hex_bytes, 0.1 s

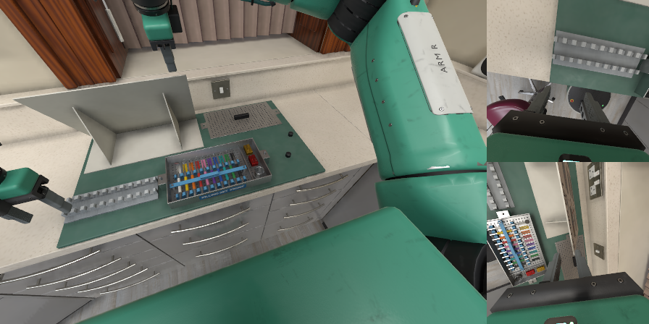R -187 181 483, -11 93 34, -28 -36 89, 29. L -446 377 161, 0 100 0, 95 0 31, 68. Base. Camera 510, 0 77 63, 100 0 0

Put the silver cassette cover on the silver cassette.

6E080E81C8478087F0BCE800800800800800800624800800800
